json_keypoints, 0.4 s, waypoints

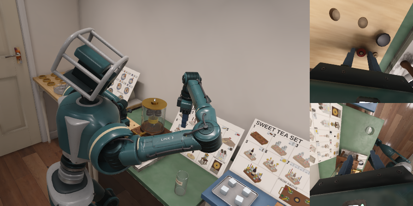R 421 -139 368, 1 0 -100, -74 -67 -1, 52. L 316 330 39, 0 0 -100, 21 -98 0, 38. Base. Camera -192 -808 907, 49 74 -45, 85 -52 7
{"right": {"points": [419.9, -138.9, 488.4, 447.5, -114.2, 368.7, 394.1, -163.0, 368.1]}, "left": {"points": [315.5, 330.4, 159.0, 321.7, 302.2, 39.0, 309.5, 358.4, 39.0]}, "base": [0.0, 0.0, 0.000]}

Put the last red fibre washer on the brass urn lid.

{"right": {"points": [419.9, -138.7, 488.5, 447.6, -114.0, 368.8, 394.2, -162.8, 368.2]}, "left": {"points": [315.6, 330.2, 159.2, 321.2, 304.6, 39.3, 310.1, 355.6, 39.2]}}
